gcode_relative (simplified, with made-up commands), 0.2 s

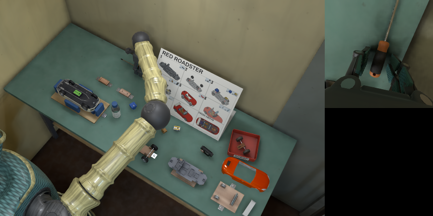R 936 -74 787, 0 1 -100, 99 -12 0, 54. Camera -39 -687 2355, 45 22 -87, 47 -88 1

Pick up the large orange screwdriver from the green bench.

G91 G1 X0.5 Y-0.5 Z-1.8
